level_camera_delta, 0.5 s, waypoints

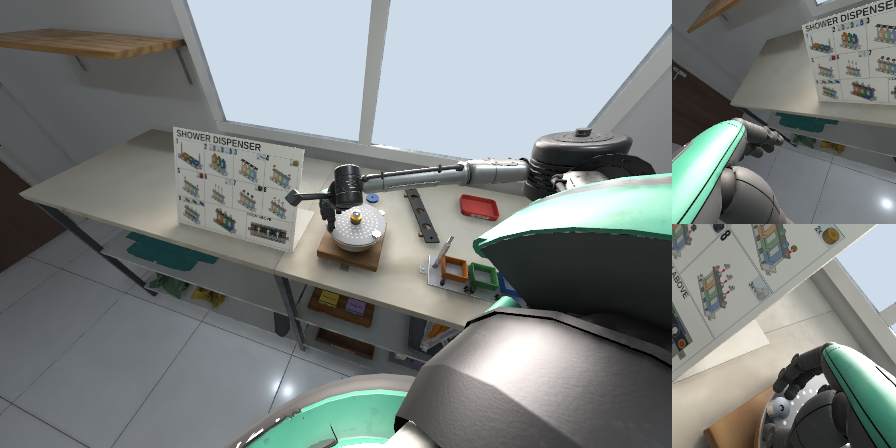R -12 445 432, -1 100 0, -22 0 98, 32, tips 15 23 124, 24 70 125, 6 70 125, -10 40 66, -22 39 60. L -361 164 127, 0 100 0, 53 0 -85, 96, tips 15 12 123, 21 -106 124, 4 -106 125, -13 -107 122, -28 -104 102. Base. Head -32 45. Camera 555, 1 72 69, 100 -2 0

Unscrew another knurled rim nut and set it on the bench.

R499500504500624500499t500500500i500499500m500500500r500500499l500500500 L500500500 B500500500
